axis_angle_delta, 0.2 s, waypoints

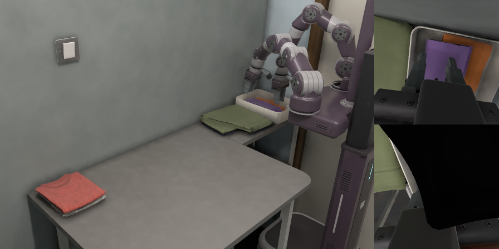R 367 -138 894, 0 -7 -100, 0 -100 7, 36. L 566 -137 899, 25 -3 -97, -1 -100 3, 36. Base. Camera -638 1609 1667, 63 -65 -43, -71 -70 2

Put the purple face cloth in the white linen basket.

right position: -1.0 -1.1 1.5; rotation: -0.54 0.83 0.13 0.2; gripper: 4.2
left position: -0.4 -0.8 1.9; gripper: 4.2
base: 0.0 0.0 0.0
